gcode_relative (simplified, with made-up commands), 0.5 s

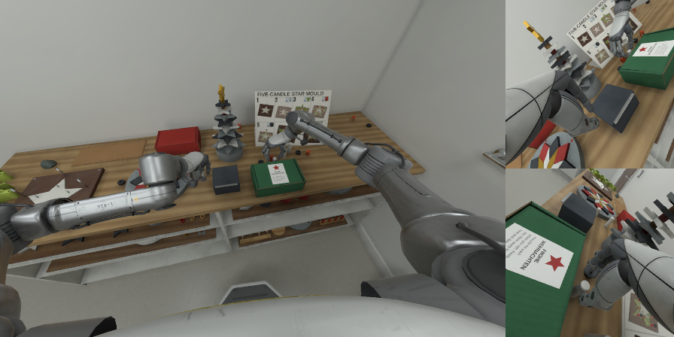R 714 -182 72, 0 0 -100, 10 99 0, 39, tips 14 23 134, 25 78 136, 7 78 135, -11 79 131. L 553 130 176, 12 -6 -99, -89 43 -14, 5, tips 16 -36 134, 17 -66 136, 7 -47 81, -11 -43 71. Base. Head -6 50. Camera 134 -8 697, 64 -7 -77, -11 -99 0

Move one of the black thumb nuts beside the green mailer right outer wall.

T1 G91 G1 X8.7 Y23.1 Z28.1 A0.2 B-0.2 C-16.3 S43.4
T1 M100 (thumb) 0.1 -2.6 -0.5
T1 M100 (index) -0.5 2.2 -0.5
T1 M100 (middle) 0.1 3.8 0.1
T1 M100 (ring) -0.1 3.6 0.1
T2 G91 G1 X-0.1 Y0.0 Z0.1 A0.0 B0.0 C0.0 S4.5
